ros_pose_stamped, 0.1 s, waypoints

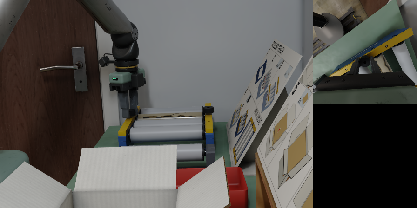R 380 358 86, 0 0 -100, 48 88 0, 30. Camera 575 -984 400, -9 97 -21, 100 7 -6
pose: {position: {x: 0.3801, y: 0.3584, z: 0.0862}, orientation: {x: -0.248, y: -0.969, z: 0.000, w: 0.001}}
gripper: {position: 0.0300}

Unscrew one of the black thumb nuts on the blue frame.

pose: {position: {x: 0.3794, y: 0.3581, z: 0.0863}, orientation: {x: 0.119, y: -0.993, z: 0.000, w: 0.001}}
gripper: {position: 0.0200}
